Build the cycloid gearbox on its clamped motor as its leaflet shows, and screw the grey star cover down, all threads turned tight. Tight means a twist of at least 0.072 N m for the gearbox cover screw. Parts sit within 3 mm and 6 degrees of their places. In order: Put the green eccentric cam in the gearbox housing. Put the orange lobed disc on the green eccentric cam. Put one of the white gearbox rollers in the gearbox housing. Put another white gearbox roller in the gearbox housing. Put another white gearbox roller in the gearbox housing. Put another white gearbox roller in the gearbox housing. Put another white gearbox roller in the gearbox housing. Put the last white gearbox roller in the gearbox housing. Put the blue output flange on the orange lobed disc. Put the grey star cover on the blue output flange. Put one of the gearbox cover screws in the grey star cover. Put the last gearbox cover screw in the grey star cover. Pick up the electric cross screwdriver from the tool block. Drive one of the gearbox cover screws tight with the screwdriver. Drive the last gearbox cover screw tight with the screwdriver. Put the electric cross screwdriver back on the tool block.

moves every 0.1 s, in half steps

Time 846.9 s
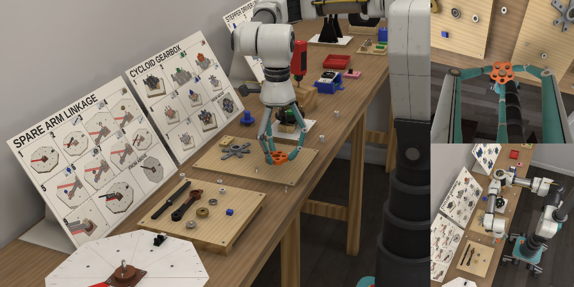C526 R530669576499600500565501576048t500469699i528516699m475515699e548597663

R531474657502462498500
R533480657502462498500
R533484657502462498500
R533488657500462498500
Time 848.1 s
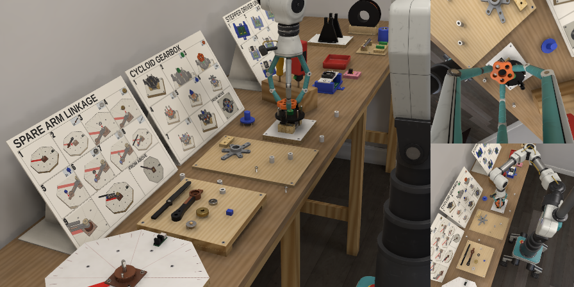C526 R545667651500600499510501600048t500469699i528516699m475515699e611593710

R513520557502484500500
R508522531i483487495m514489496
R503516512
hold
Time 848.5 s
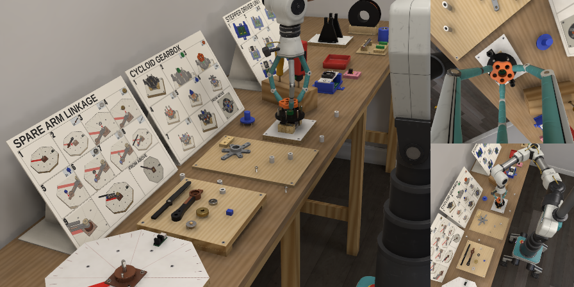C526 R547670659500600500502500600048t500469699i528516699m475514699e618594711

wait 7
R500496496
hold
hold
R502500496
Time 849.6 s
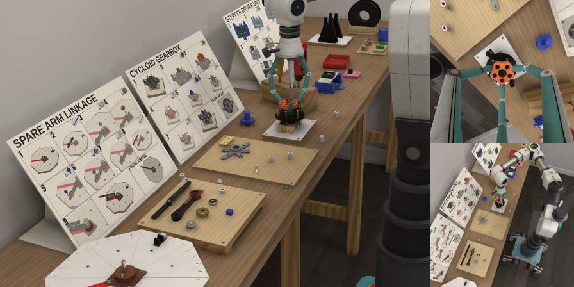C526 R547671659500600500503500600048t500469699i528516699m475514699e618594711

R502504496m515491496
R504508498
R504510498
R504512498500498498500
